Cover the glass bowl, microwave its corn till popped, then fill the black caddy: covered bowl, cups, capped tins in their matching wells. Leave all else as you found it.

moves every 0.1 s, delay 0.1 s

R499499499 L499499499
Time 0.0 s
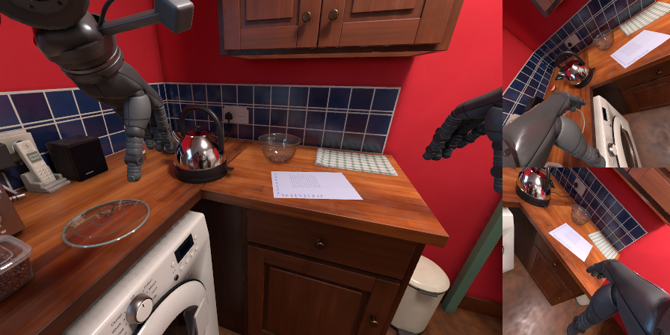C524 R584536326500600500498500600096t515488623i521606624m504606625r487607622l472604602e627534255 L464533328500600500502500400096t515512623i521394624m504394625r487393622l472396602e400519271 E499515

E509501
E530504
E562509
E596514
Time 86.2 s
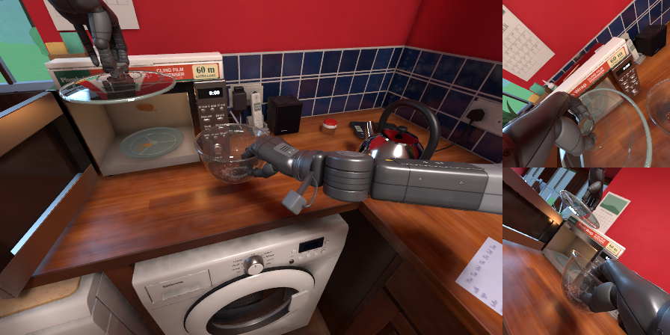C537 R501579349456579543443439554000t515542623i520558625m503553625r488554620l472560609e612550292 L436528364500600500519500402029t515475624i520431625m504431625r487436622l473434609e402511279 E500534

B512501538
B517502554
B520503564
B521504570
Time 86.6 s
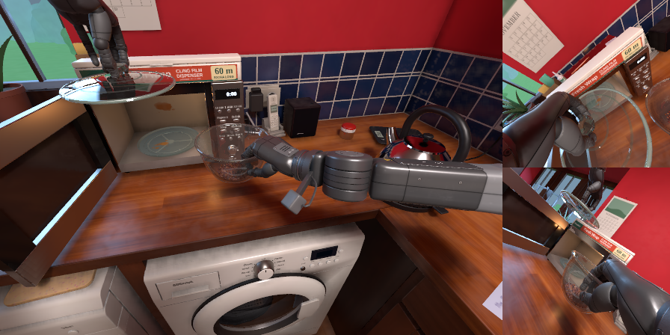C537 R501579349455579543443438554000t515542623i520558625m503553624r488554620l472560609e609550296 L436528364500600500519500402029t515475624i520431625m504431625r487436622l473434609e399512278 E500534

B521503568
B519503563
B515502551
Rt499534481m501494497r500494497l501497500 B510501536
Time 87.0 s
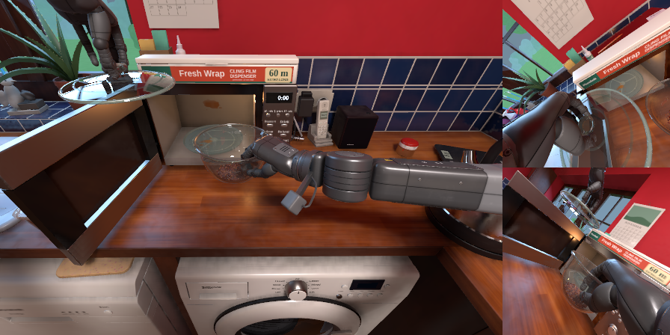C537 R501579348456579542443439554000t515542623i520558625m503553624r488554620l472560609e611550293 L436528363500600500519500402029t515475624i520431625m504431625r487436622l473434609e400511277 E500534

B505500518
hold
hold
hold
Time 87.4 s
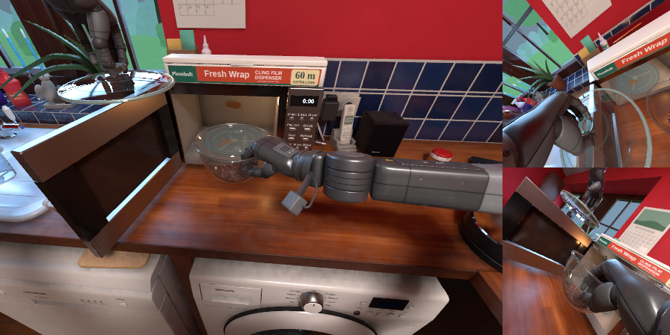C537 R501579348456579543443439554000t515542623i520558625m503553625r487554620l473559609e612550291 L436528363500600500519500402029t515475624i520431625m504431625r487436622l473434609e401511278 E500534

hold
hold
hold
hold
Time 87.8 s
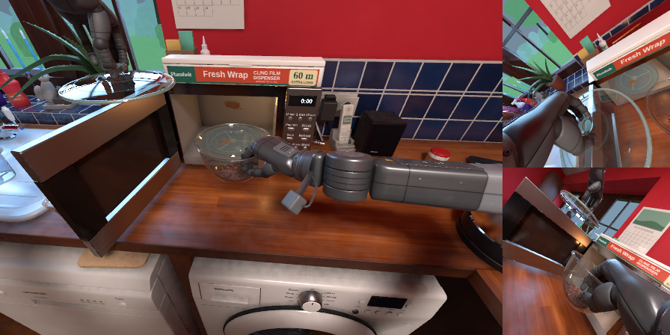C537 R501579349456579543443439554000t515542623i520558625m503553625r487553620l473559609e612550291 L436528364500600500519500402029t515475624i520431625m504431625r487436622l473434609e401511278 E500534

hold
R500507497
R500520496t500534481m501494498r501493496l501496499
R499534494
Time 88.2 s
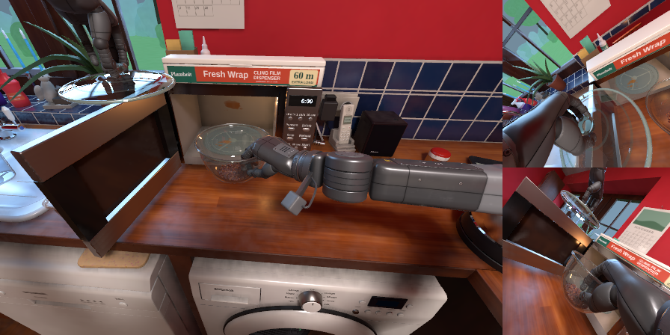C537 R501582349456579543443438554000t515542623i520558625m503553625r487553620l473559609e612554292 L436528364500600500519500402029t515475624i520431625m504431625r487436622l473434609e401511279 E500534

R498539494502501501500
R498539494e496535501 L501498499
R499533495e497528499
R500524497e498522498
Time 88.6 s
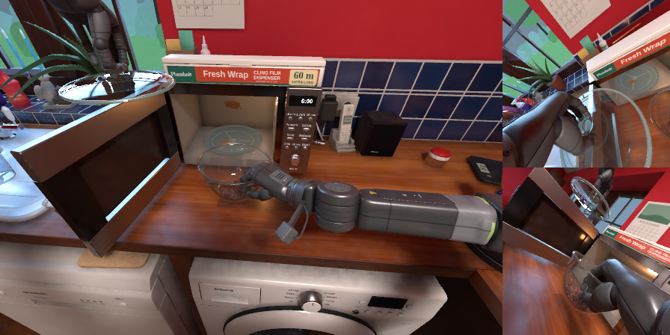C537 R500598347456579543443438555000t515542624i520558625m504553625r487553619l473558609e611567292 L436528364500600500519500402029t515475624i520431625m504431625r487436622l473434609e401511278 E500534

R500517497e500519497
R501509498e498514498
R501507498e499511498
Re499507499
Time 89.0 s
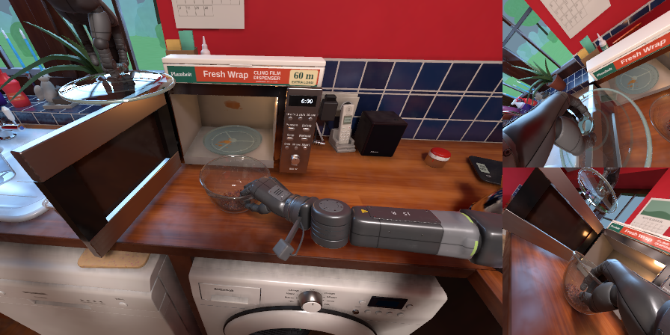C537 R500606346456579543443438555000t515542624i520558625m504553625r487553619l473557609e610573291 L436528364500600500519500402029t515475624i520431625m504431625r487436622l473434609e401511278 E500534

Re499505499
hold
Lt501478493i499514496m501507498
hold
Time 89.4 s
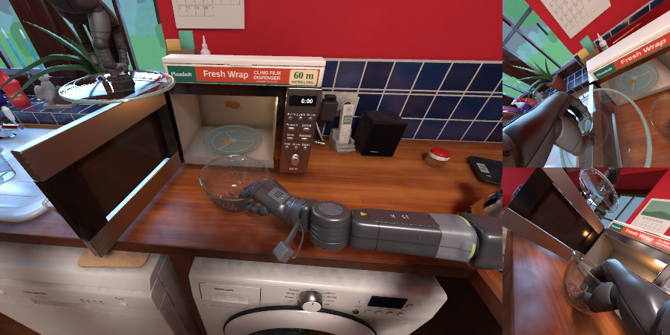C537 R500607347456578544443438554000t515542623i520558625m504553625r487553619l473557609e611573291 L436528364500600500519500402029t515475624i520431625m504431625r487436622l473434609e401511279 E500534

hold
R501497498502500501500
hold
hold
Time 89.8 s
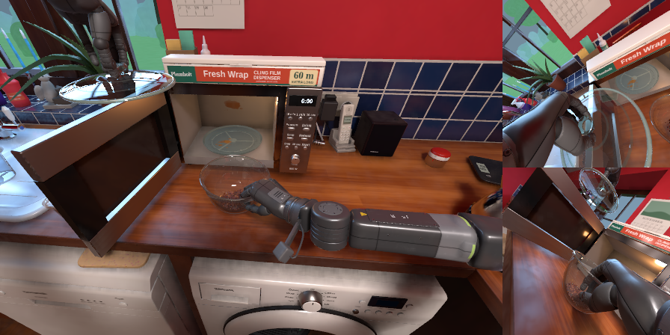C537 R500607346456578544443437554000t515542623i520558625m504553625r487553619l473557609e611574291 L436528364500600500519500402029t514475624i520431625m505431625r487436622l473434609e401511279 E500534

hold
R501497498502500501500
hold
hold
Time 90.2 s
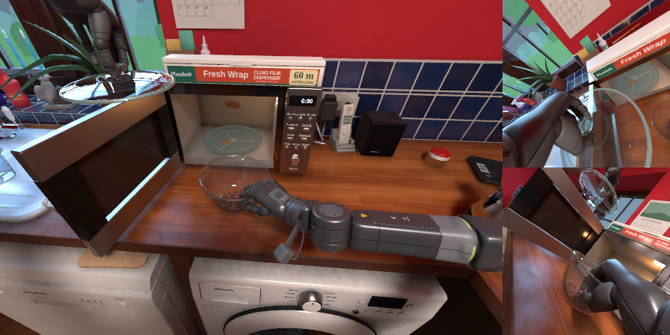C537 R500607346455578545443437553000t515542623i520558625m504553625r487553619l473557609e611574291 L436528364500600500519500402029t514475624i520431625m505431625r487436622l473434609e401511279 E500534

hold
R500499499500500500500t500531483i499481491m501495497r501495497l499498499
Rt499515494i500491497m500498499r501498499l500499500
Rt500499500i501500500m499500500r500501500l500501500
Ri502501500m500501500
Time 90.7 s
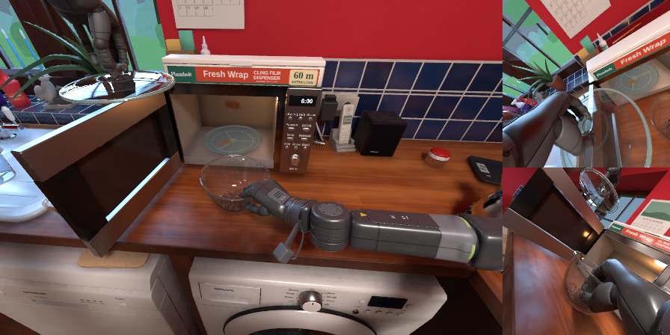C537 R500607346456578544443438553000t515542623i519559625m504553625r488553619l472557609e611574291 L436528364500600500519500402029t514475624i520431625m505431625r487436622l473434609e401511279 E500534

Rt500498500i501501500m500502500r499502500l500502500
Rt500499500i500502500r500502500l500502500
Rt500497500i501503500m500504500r500504500l500503500
Rt500488500i501511500m500511500r500511501l500506500
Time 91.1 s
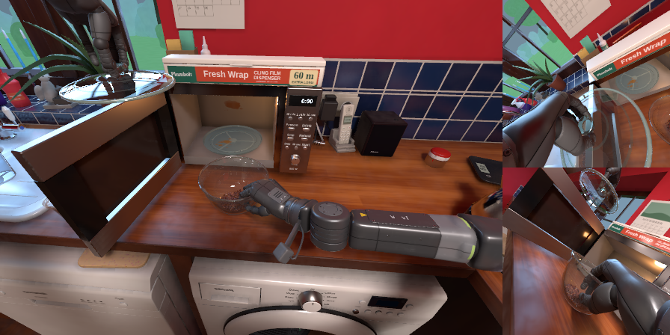C537 R500607347456578544443437553004t515539624i520561625m504555625r487556620l473561609e611574291 L436528364500600500519500402029t514475624i520431625m505431625r487436622l473434609e401511279 E500534

Rt500481500i501518500m500514500r500515501l500513500
Rt500480500i500519500m500515499r500518501l500514501
Rt500483500i500515500m500516500r500514501l500514500
Ri500507500m500513500r500511501l500510500
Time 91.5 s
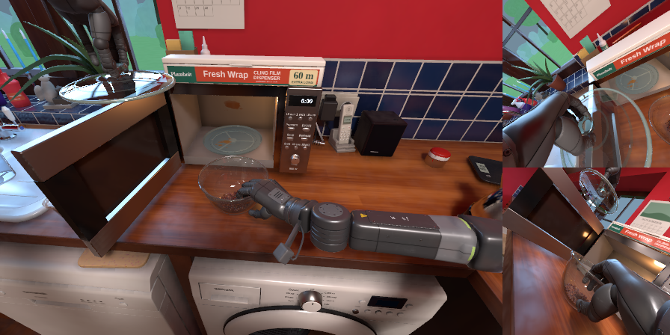C537 R500607346456578545443437553040t515520624i521580625m504571625r487573621l473575610e611574291 L436528364500600500519500402029t514475624i520431625m505431625r487436622l473434609e401511279 E500534

Ri500501500l499507499
Ri500497500
hold
Rl500501500
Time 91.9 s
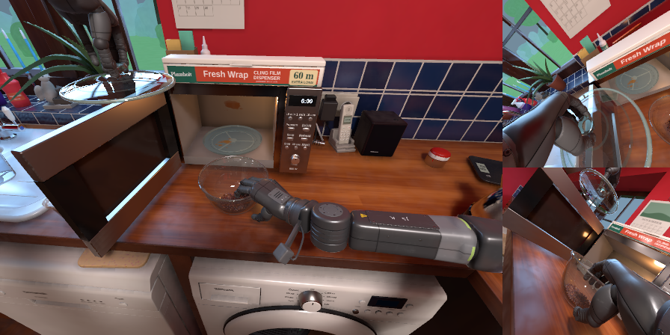C537 R500607346456578545443437553054t515513624i521581625m504582625r487581622l472584609e611574291 L436528364500600500519500402029t514475624i520431625m505431625r487436622l473434609e401511279 E500534

hold
hold
hold
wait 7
R501498499
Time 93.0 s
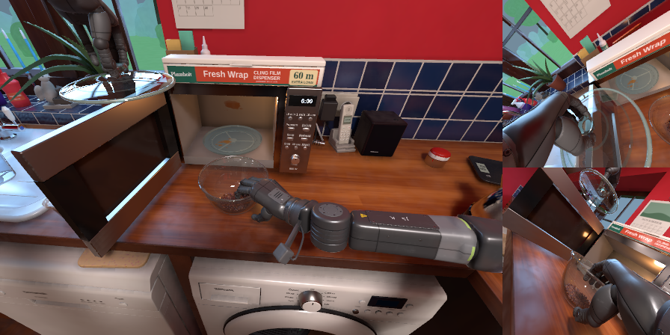C537 R500607346456578545443437553054t515513624i521581625m504582625r487581622l472584609e611574291 L436528364500600500519500402029t514475624i520431625m505431625r487436622l473434609e401511279 E500534

R504493499498500500500
R507485499 Lt503478494
R509478499 L508498500500498500500
R511476498 L518499503500496500500
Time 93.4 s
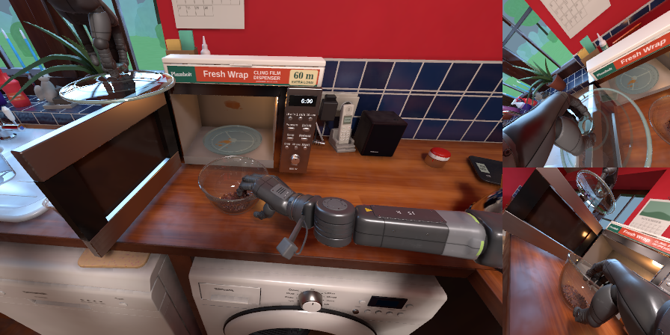C537 R502601346455578543443438554054t515513624i521581625m504582625r487581622l472584609e613569290 L438528364500600500521500402029t514475624i520431625m505431625r487436622l473434609e402511279 E500534

R511476498 L532503506500493500500
R512476499 L542507508500490500500
R510470498 L548513508500489500500e535493517
R509462497499501499500 L547518507500489501500e536495516
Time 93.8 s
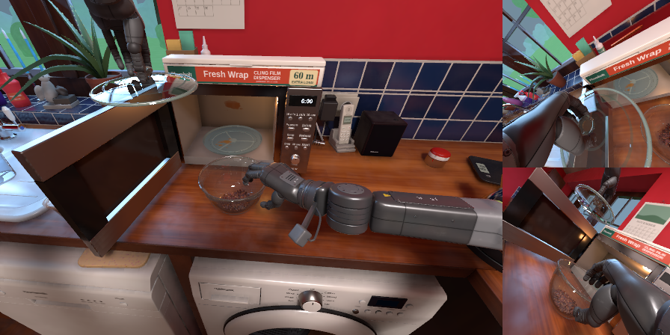C537 R507590346456579543443438555054t515513624i521581625m504582625r487581622l472584609e616560288 L454533368500600500534500406029t515475624i520431625m505431625r487436622l473434609e413509285 E500534

R518464493496505498500 L543524504501489500500e531499515
R533471491493510498500 L540530502501490500500e528503515
R545479491491514497500 L536535499500492500500e524506514
R550485491489516496500e520474465 L533538497500493500500e521508514
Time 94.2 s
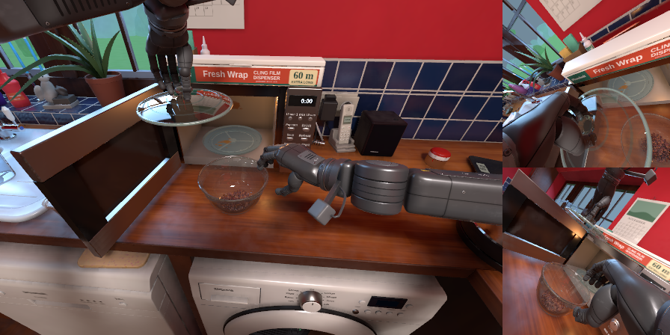C537 R519580343463583541449445566054t515513624i521581625m504582625r487581622l472584609e622547279 L469544369499600500545500411029t515475624i520431625m505431625r487436622l473434609e425509291 E500534

R551488492489516496500e519480465 L530541497500493500500e518511513
R549488492489516496500e517487466 L527542496500494500500e518511513
R549489492489516496500e515493468 L526543495500494500500e519512513
R548489492489515496500 L526542495500494499500e521513513
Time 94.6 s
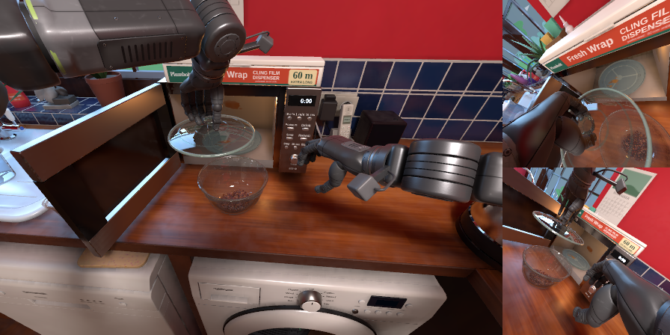C537 R540575340476591534464459584054t515513624i521581625m504582625r487581622l472584609e629541265 L481562368499600500553500415029t515475624i520431625m505431625r487436622l473434609e432514297 E500534

R550488492489516496500 L524541496500494499500
R550489492488516496500 L519539496500496500500
R549489492488515496500 L511531497501497500500
R548488493489515495500 L504523498
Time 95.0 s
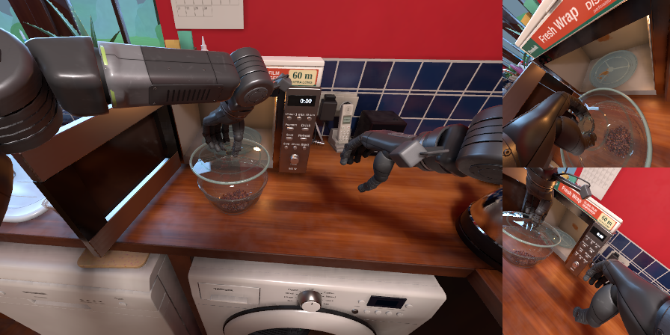C537 R562572337487596523483475595054t515513624i521581625m504582625r487581622l472584609e634542254 L489579367499600500559500419029t515475624i520431625m505431625r487436622l473434609e439520302 E500534

R548488493489516495500 L500511499
R549488493489516496500 L499503499
R548488493490515496500e502499490
R546489493490515496500 L499498498
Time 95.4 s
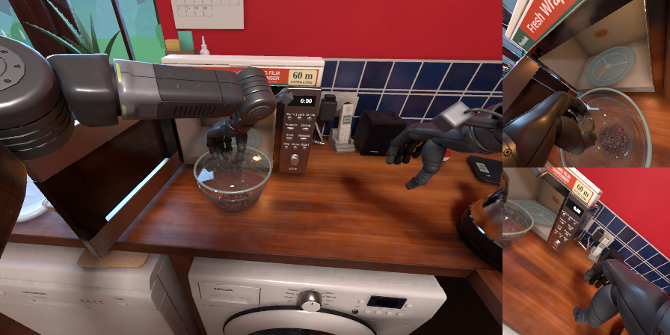C537 R583567334496599509504491600054t515513624i521581625m504582625r487581622l472584609e636544249 L490583367500600501559501420029t515475624i520431625m505431625r487436622l473434609e439522303 E500534

R538491495492513496500
R527494496494509497500
R514496498497505498500
R505497499
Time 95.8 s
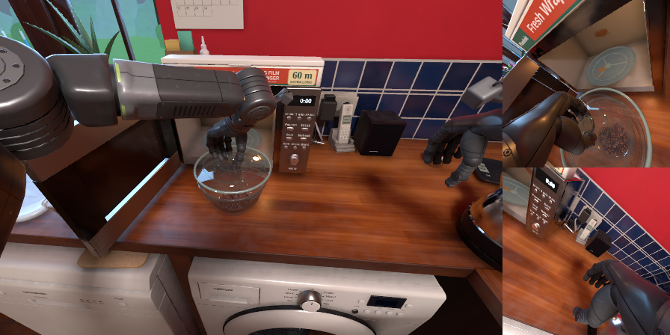C537 R595565332500600500517500598054t515513624i521581625m504582625r487581622l472584609e636543248 L490583367500600501559501420029t515475624i520431625m505431625r487436622l473434609e439522303 E500534

R500498499
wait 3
R498499499
R497499499 L498498500
Lt501477493i501514497m500507498
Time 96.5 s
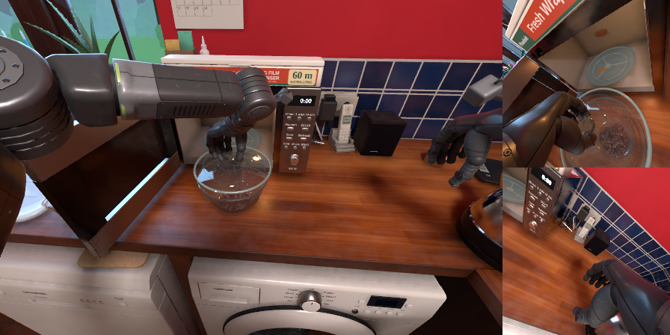C537 R595565332500600500518499598054t515513624i521581625m504582625r487581622l472584609e636543248 L490583367500600501559501419029t515475624i520431625m505431625r487436622l473434609e439522303 E500534

R498499499 L498498499
hold
R499499499
L497498499
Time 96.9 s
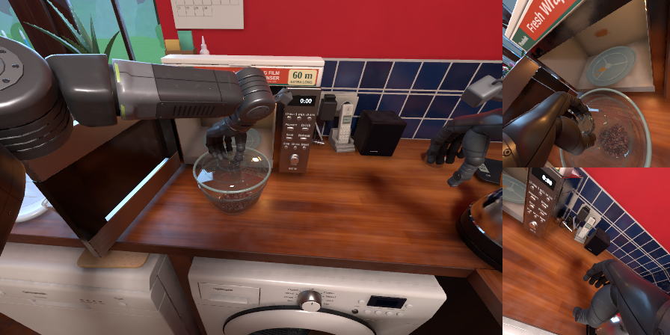C537 R595565332500600501518499598054t515513624i521581625m504582625r487581622l472584609e636543248 L490583367500600501559501420029t513475624i522431626m504431625r487436622l473434609e439522303 E500534

L490498501
L484498503e491498498
L483498503t504478493m500508497e491498498
L486497502e493498498
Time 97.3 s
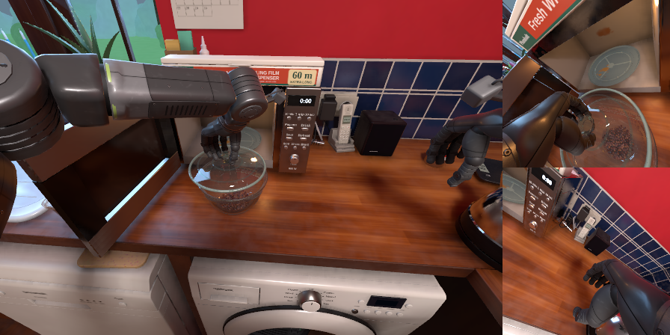C537 R595565332500600501518499598054t515513624i521581625m504582625r487581622l472584609e636543248 L485583368500600501559500419029t513475624i522431626m504431625r487436622l473434609e435522302 E500534

hold
hold
hold
L499498499500500500500
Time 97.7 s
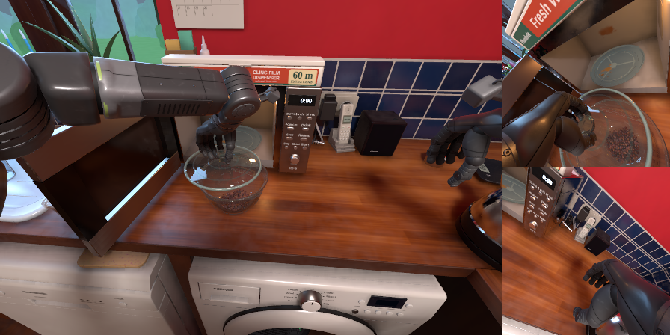C537 R595565332500600500518499598054t515513624i521581625m504582625r487581622l472584609e636543248 L483583369500600500559501419029t515475624i522431626m504431625r487436622l473434609e434521302 E500534

L500498498
L505498496
L511498493
L513498492
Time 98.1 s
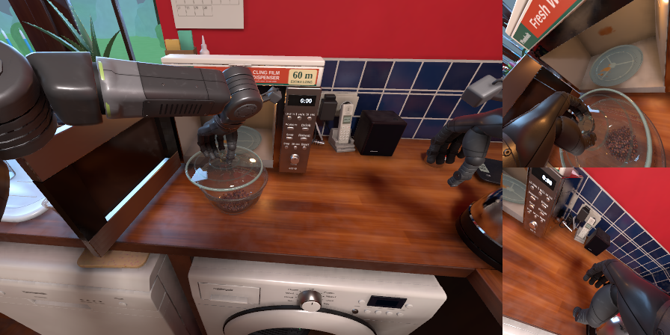C537 R595565332500600501518499598054t515513624i521581625m504582625r487581622l472584609e636543248 L486583368500600500559500419029t515475624i522431626m504431625r487436622l473434609e436521302 E500534

L511498493
hold
L501498498
hold
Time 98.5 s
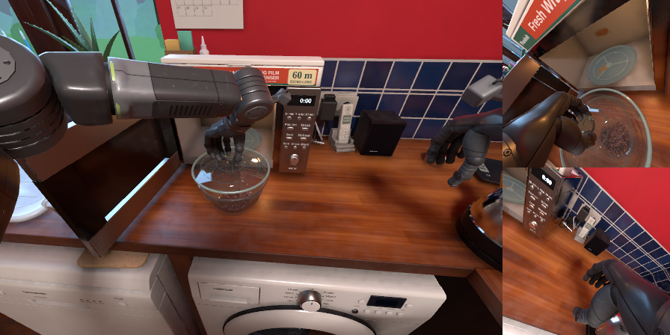C537 R595565332500600501518499598054t515513624i521581625m504582625r487581622l472584609e635543248 L489583366500600500559501419029t515475624i522431626m504431625r487436622l473434609e438521302 E500534

hold
L498505498
L498512498
L498514498
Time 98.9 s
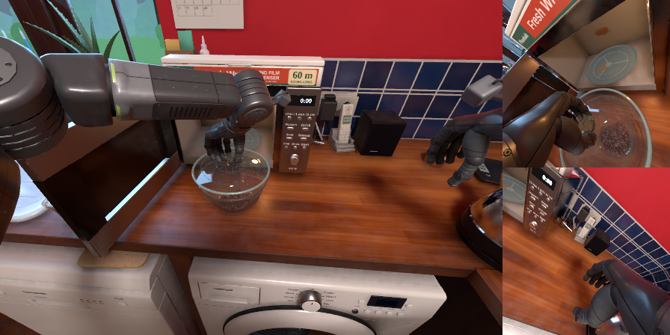C537 R595565332500600501518499598054t515513624i521581625m504582625r487581622l472584609e636543248 L488585366500600500559501419029t515475624i522431626m504431625r487436622l473434609e437522303 E500534

L498510499t503478493
L498505499
hold
L499500498
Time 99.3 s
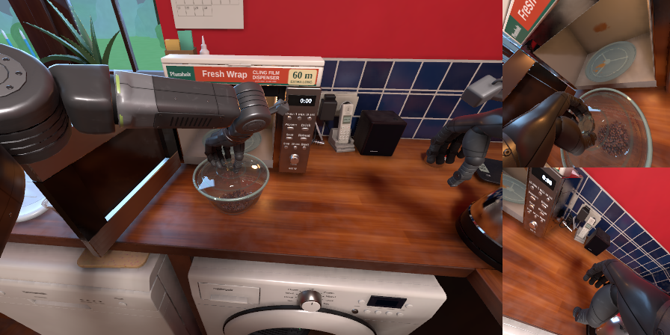C537 R595565332500600501518499598054t515513624i521581625m504582625r487581622l472584609e636543248 L488588366500600501559501420029t515475624i522431626m504431625r487436622l473434609e437524304 E500534

Li498515496
hold
hold
hold
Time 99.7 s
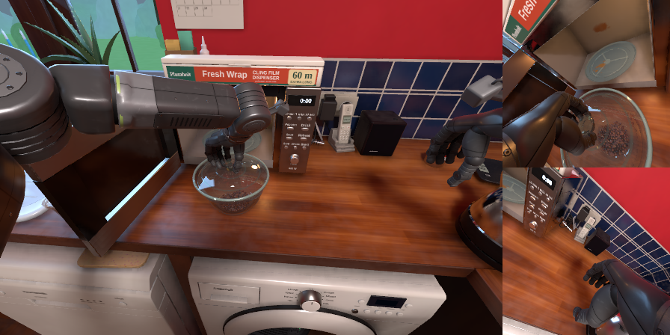C537 R595565332500600501518499598054t515513624i521581625m504582625r487581622l472584609e636543248 L488588366500600501559501419029t515475624i521431626m504431625r487436622l473434609e437524304 E500534

hold
hold
hold
hold
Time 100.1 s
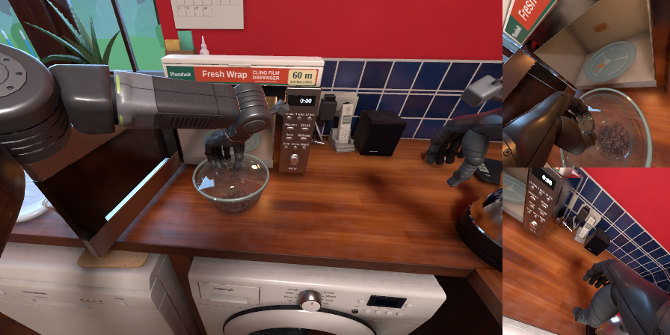C537 R595565332500600501518499598054t515513624i521581625m504582625r487581622l472584609e636543248 L488588366500600501559501419029t515475624i521431626m504431625r487436622l473434609e437524304 E500534

hold
hold
hold
hold
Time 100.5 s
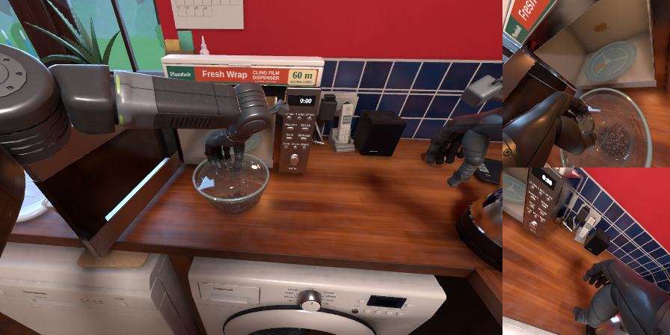C537 R595565332500600501518499598054t515513624i521581625m504582625r487581622l472584609e636543248 L488588366500600501559501419029t515475624i521431626m504431625r487436622l473434609e437524304 E500534

hold
hold
hold
hold
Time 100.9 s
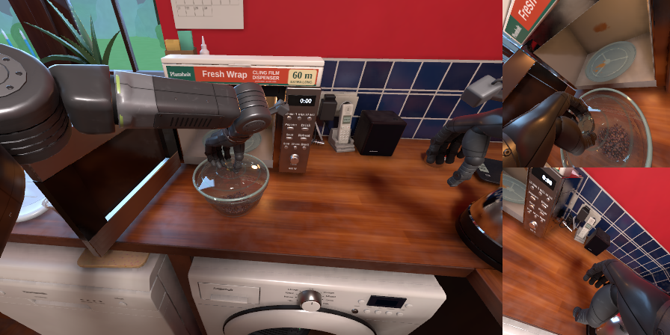C537 R595565332500600501518499598054t515513624i521581625m504582625r487581622l472584609e636543248 L488588366500600501559501419029t515475624i521431626m504431625r487436622l473434609e437524304 E500534

hold
hold
hold
hold
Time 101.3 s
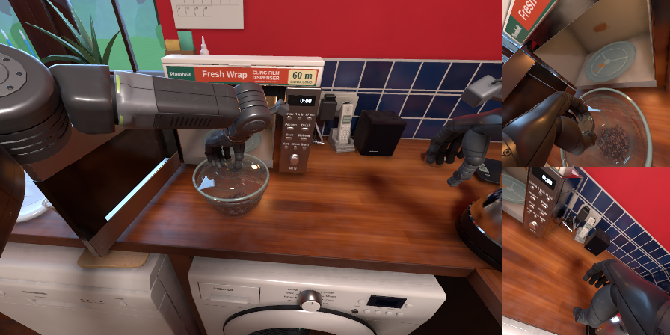C537 R595565332500600501518499598054t515513624i521581625m504582625r487581622l472584609e636543248 L488588366500600501559501419029t515475624i521431626m504431625r487436622l473434609e437524304 E500534

hold
hold
hold
hold
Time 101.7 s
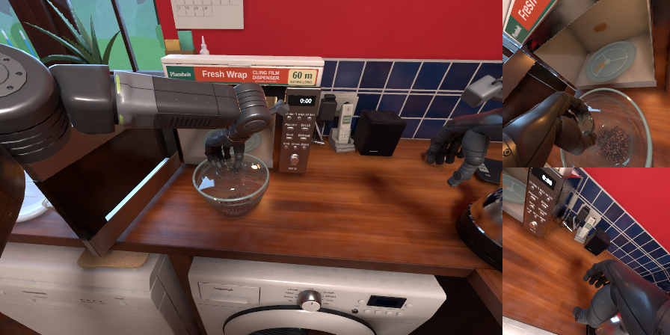C537 R595565332500600501518499598054t515513624i521581625m504582625r487581622l472584609e636543248 L488588366500600501559501419029t515475624i521431626m504431625r487436622l473434609e437524304 E500534

Lt501478494
hold
hold
hold
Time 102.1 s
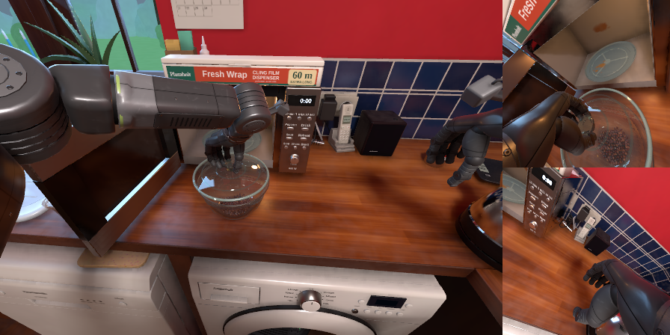C537 R595565332500600501518499598054t515513624i521581625m504582625r487581622l472584609e636543248 L488588366500600501559501420029t515475624i521431626m504431625r487436622l473434609e437524304 E500534

hold
hold
hold
hold
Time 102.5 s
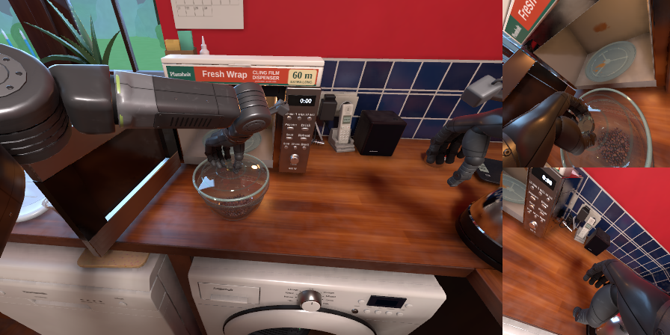C537 R595565332500600501518499598054t515513624i521581625m504582625r487581622l472584609e636543248 L488588366500600501559501419029t514475624i521431626m504431625r487436622l473434609e437524304 E500534

hold
hold
hold
hold
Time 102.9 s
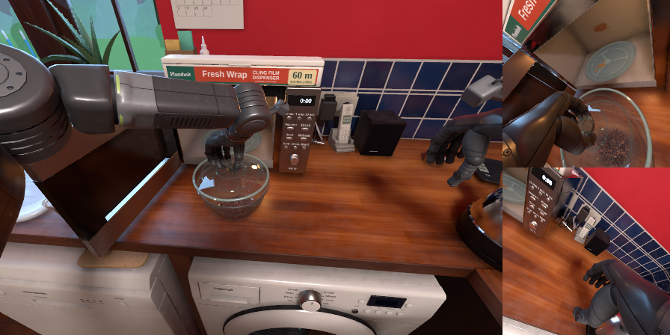C537 R595565332500600501518499598054t515513624i521581625m504582625r487581622l472584609e636543248 L488588366500600501559501419029t514475624i521431626m504431625r487436622l473434609e437524304 E500534

hold
hold
hold
hold
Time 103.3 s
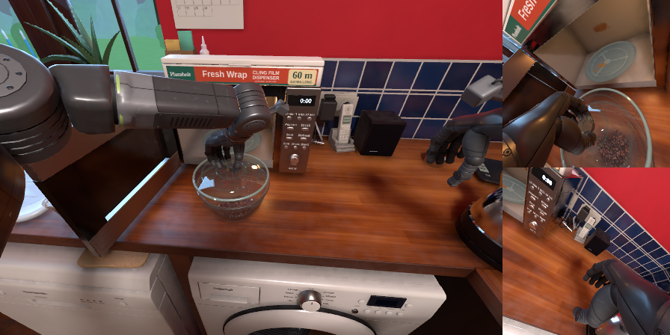C537 R595565332500600501518499598054t515513624i521581625m504582625r487581622l472584609e636543248 L488588366500600501559501419029t514475624i521431626m504431625r487436622l473434609e437524304 E500534

hold
hold
hold
hold
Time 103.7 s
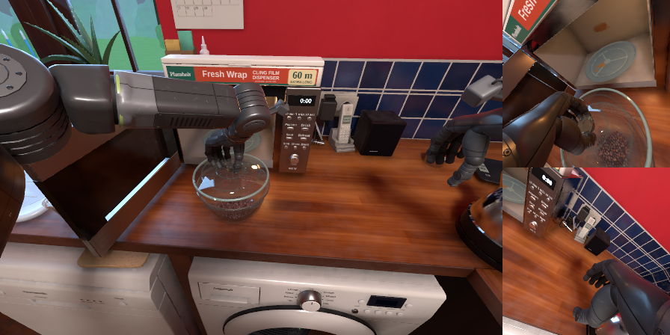C537 R595565332500600501518499598054t515513624i521581625m504582625r487581622l472584609e636543248 L488588366500600501559501419029t514475624i521431626m504431625r487436622l473434609e437524304 E500534

hold
hold
hold
hold
